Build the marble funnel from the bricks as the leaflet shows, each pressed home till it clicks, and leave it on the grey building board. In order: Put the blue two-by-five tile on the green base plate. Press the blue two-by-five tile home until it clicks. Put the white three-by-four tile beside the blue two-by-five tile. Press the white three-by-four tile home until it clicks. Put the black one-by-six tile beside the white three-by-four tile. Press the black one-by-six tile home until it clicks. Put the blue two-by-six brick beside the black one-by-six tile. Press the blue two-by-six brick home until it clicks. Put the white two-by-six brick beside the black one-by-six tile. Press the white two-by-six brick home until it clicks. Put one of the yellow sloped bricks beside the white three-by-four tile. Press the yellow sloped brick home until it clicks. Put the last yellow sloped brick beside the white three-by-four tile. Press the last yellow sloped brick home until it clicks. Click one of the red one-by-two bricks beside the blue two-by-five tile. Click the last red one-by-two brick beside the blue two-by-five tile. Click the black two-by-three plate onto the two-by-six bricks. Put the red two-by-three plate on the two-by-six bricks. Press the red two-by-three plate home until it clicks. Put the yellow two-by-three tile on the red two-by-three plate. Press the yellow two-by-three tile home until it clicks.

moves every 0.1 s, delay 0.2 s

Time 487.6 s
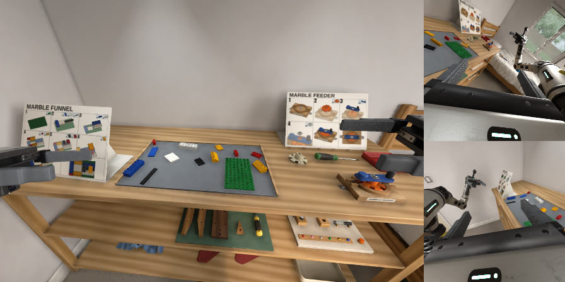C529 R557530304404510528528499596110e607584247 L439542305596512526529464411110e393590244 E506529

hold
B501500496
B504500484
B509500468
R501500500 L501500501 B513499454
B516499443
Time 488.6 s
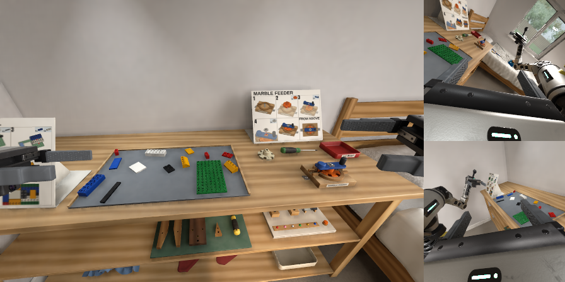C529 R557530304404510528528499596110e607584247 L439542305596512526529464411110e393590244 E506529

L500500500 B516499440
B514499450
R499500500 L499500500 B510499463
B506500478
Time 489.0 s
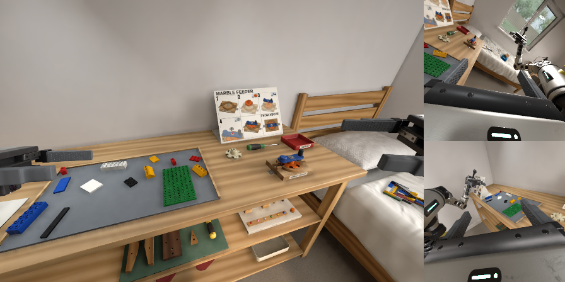C529 R557530304404510528528499596110e606584248 L439542305596512526529464411110e392590242 E506529

hold
R498500500 L499500499
L499500499
hold
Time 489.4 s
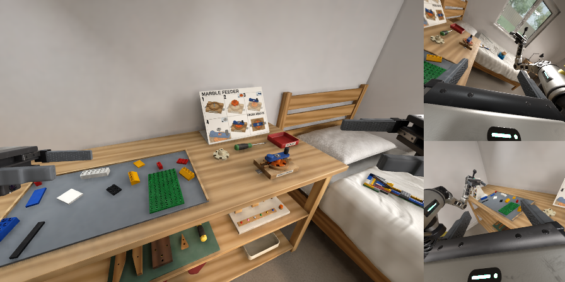C529 R557530304404510528528499596110e607584247 L439542305596512526529464411110e393590244 E506529

hold
E501500
E514504
E542512
E575522
E602530
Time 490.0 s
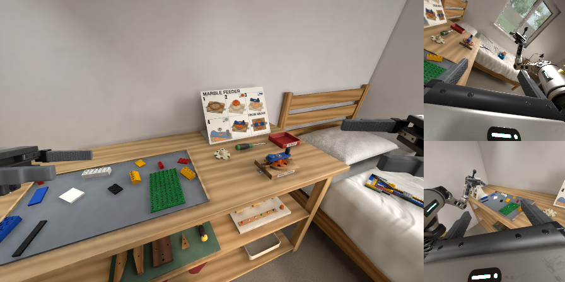C530 R559530302405510530530499595110e607584244 L441542306596512523526464411110e393590247 E507530

E612533
E603531
E575522
hold
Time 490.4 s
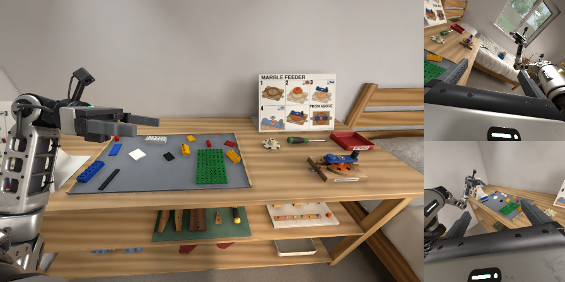C537 R584527273425510566566499575110e605581200 L478539324598512483488464408110e410587288 E531537

hold
hold
hold
hold
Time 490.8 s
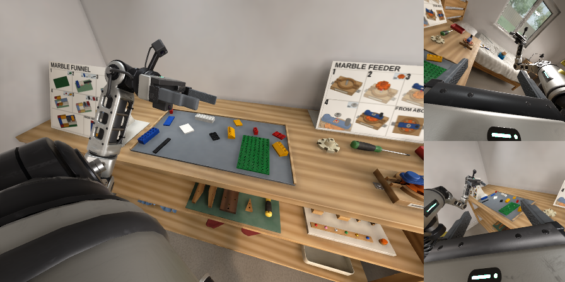C540 R591526255440510579580499561110e597579180 L497538326592512464470464412110e424586305 E542540

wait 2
L506506503501495505500
L514514508502489510500
L523523513502483516500
L528529517503477522500
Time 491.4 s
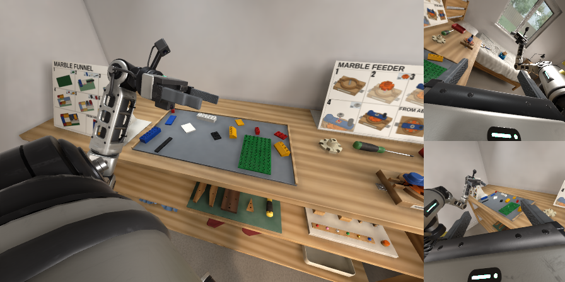C540 R592526255440510579580499560110e597579179 L501540328594519471479463409110e423585305 E543540

L531533518504474525500
L530532518504474524500
L524526515503478520500
L517520512503483515500e500461527
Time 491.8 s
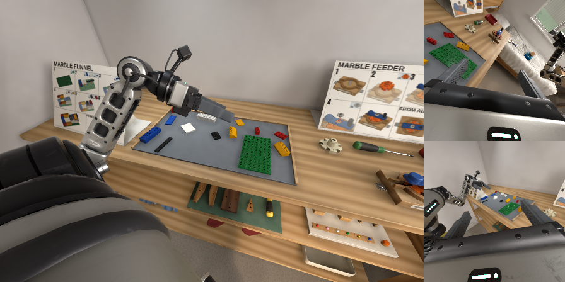C540 R592526255440510579580499560110e597579179 L512552334588548500518467407110e415572312 E543540

L514517510502485513500e511473526
L513517511502485513500e526488526
L515518512502485514500e542504526
L516519511502484515500e554512524
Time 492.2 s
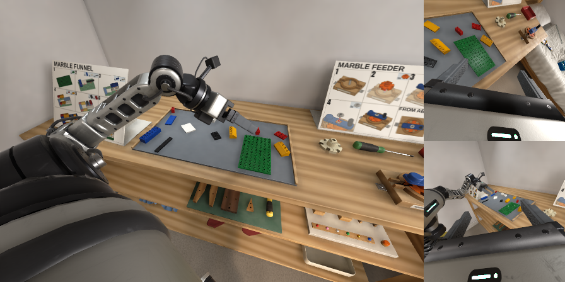C540 R592526255440510579580499560110e597579179 L519561339571566523548478415110e419560324 E543540

L516518510503484516500
L514515508503486513500
L510511506502490510500
L505507503501494506500e519500504
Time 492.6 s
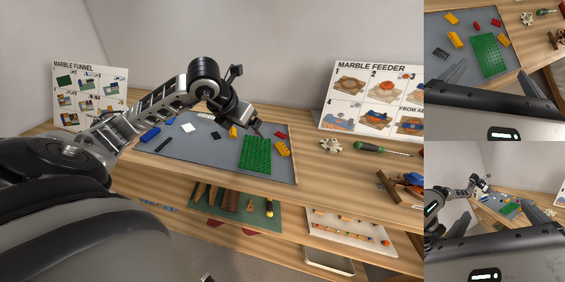C540 R592526255440510579580499560110e597579179 L527569345545579541571496430110e441564332 E543540

Le504495503
hold
Le496493502
hold
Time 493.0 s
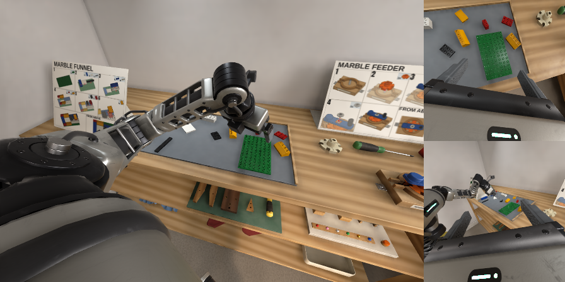C540 R592526255440510579580499560110e597579179 L528571345539581545575500434110e446563334 E543540

hold
hold
L499500501500500500497
L492502508500499500500
